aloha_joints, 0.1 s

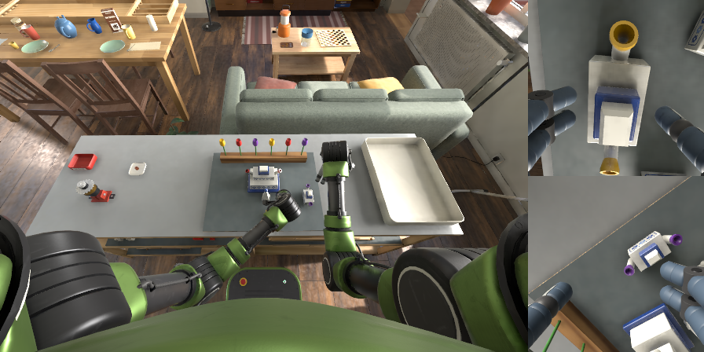R joints 0 4 109 -19 -77 -153, 540 -260 991, 0 0 -100, -87 50 0, 76, tips 0 -47 146, 12 46 146, -12 46 147. L joints -49 3 87 -32 -65 -124, 416 -81 855, 0 0 -100, 100 0 0, 68, tips 0 43 145, 12 -42 146, -12 -43 147. Torso joints 745. Base. Head 0 60. Camera 99 -1 1734, 49 0 -87, 0 -100 0
[-0.851, 0.054, 1.522, -0.563, -1.141, -2.162, 0.54, 0.000, 0.043, 0.145, 0.012, -0.042, 0.146, -0.012, -0.043, 0.147, 0.008, 0.075, 1.897, -0.331, -1.349, -2.663, 0.60, 0.000, -0.047, 0.146, 0.012, 0.046, 0.146, -0.012, 0.046, 0.147, 0.745, 0.000, 0.000, 0.000, -0.002, 1.052]

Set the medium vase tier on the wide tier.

[-0.852, 0.060, 1.454, -0.580, -1.088, -2.123, 0.47, 0.000, 0.038, 0.145, 0.012, -0.037, 0.146, -0.012, -0.038, 0.147, 0.008, 0.075, 1.897, -0.331, -1.349, -2.663, 0.61, 0.000, -0.048, 0.146, 0.012, 0.046, 0.146, -0.012, 0.046, 0.147, 0.745, 0.000, 0.000, 0.000, -0.002, 1.052]
